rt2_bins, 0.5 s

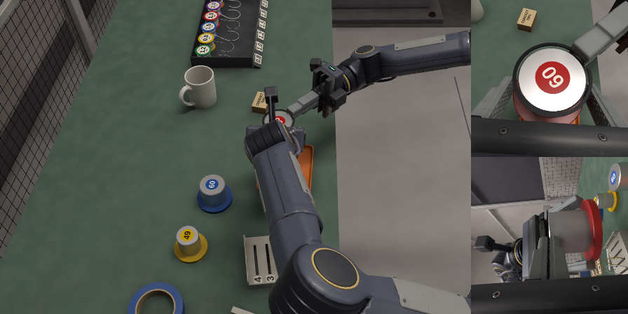R 640 54 210, 12 99 0, 0 0 -100, 1. L 644 98 168, 44 -57 -69, -78 -62 0, 85. Camera 175 588 938, 50 -39 -78, -69 -72 -8

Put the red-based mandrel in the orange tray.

0 128 128 103 128 128 128 254 128 128 128 128 128 128 80
